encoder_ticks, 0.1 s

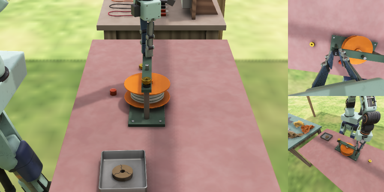R joints -33 42 11 86 -9 53 18, 460 364 152, 0 0 -100, 47 -88 0, 23. Torso joints 395. Base. Camera 570 -1074 805, -7 86 -50, 100 8 -1
1673,2525,2170,3025,1948,2650,2253,23,395,0,0,2048

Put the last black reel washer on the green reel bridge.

1673,2526,2170,3025,1948,2651,2253,46,395,0,0,2048
